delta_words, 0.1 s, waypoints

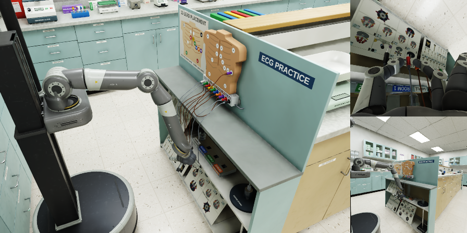R 68 1142 1160, 19 88 43, -82 -10 57, 21, tips 0 -24 176, 30 123 159, 0 21 178, -30 124 157. Base. Camera 1580, -1 56 83, 100 2 0

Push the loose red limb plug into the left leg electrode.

R right 6 down 1 away 7 cw 1 open 1t500500500i500503498m500500500r500501499 B500500500
